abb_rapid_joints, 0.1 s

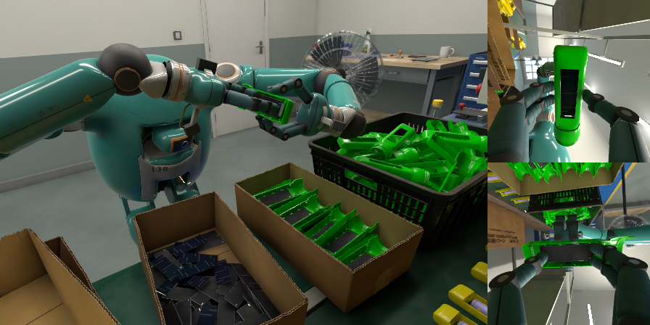R joints 102 61 -48 109 114 -41 -107, 497 61 358, 10 93 -34, -99 11 1, 64, tips 0 -41 145, 12 40 147, -12 40 147. L joints 88 77 -65 100 26 57 -113, 501 84 350, -9 -94 33, 3 33 94, 36, tips 0 27 145, 12 -27 146, -12 -26 146. Torso joints 380. Camera 925 -258 486, -76 49 -42, 56 83 -4
T_ROB_R: MoveAbsJ [102.1,61.3,-47.9,108.9,114.3,-41.1,-107.2], vmax, fine, tool0;
T_ROB_R: g_MoveTo 63.7;
T_ROB_R: Set_thumb [0.0,-41.1,145.4];
T_ROB_R: Set_index [11.5,39.6,146.7];
T_ROB_R: Set_middle [-11.5,39.7,146.7];
T_ROB_L: MoveAbsJ [87.8,76.6,-64.6,99.8,26.4,57.3,-113.0], vmax, fine, tool0;
T_ROB_L: g_MoveTo 36.2;
T_ROB_L: Set_thumb [0.0,26.9,144.6];
T_ROB_L: Set_index [11.5,-26.6,146.3];
T_ROB_L: Set_middle [-11.5,-26.4,146.2];
Set_torso [380.1];

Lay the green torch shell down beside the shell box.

T_ROB_R: MoveAbsJ [102.7,59.9,-49.0,108.6,112.4,-40.2,-105.9], vmax, fine, tool0;
T_ROB_R: g_MoveTo 48.7;
T_ROB_R: Set_thumb [0.0,-36.4,145.7];
T_ROB_R: Set_index [11.5,35.9,146.4];
T_ROB_R: Set_middle [-11.5,36.1,146.3];
T_ROB_L: g_MoveTo 21.6;
T_ROB_L: Set_thumb [0.0,-4.3,131.5];
T_ROB_L: Set_index [11.5,-0.7,136.5];
T_ROB_L: Set_middle [-11.5,-0.5,136.4];
